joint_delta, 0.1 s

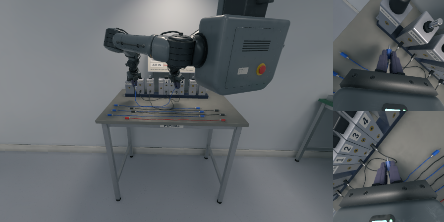R joints 112 -15 -130 82 -71 10 65, 525 -8 147, 32 -35 -88, -87 -48 -12, 13. L joints 98 40 -114 76 -48 -4 -45, 695 293 148, 48 -7 -87, 9 -99 13, 13. Torso joints 618. Base. Camera -524 539 504, 82 -36 -44, -39 -92 2

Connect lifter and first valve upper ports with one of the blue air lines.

R464520525450524412340487 L497494505540533520453487 B500500500
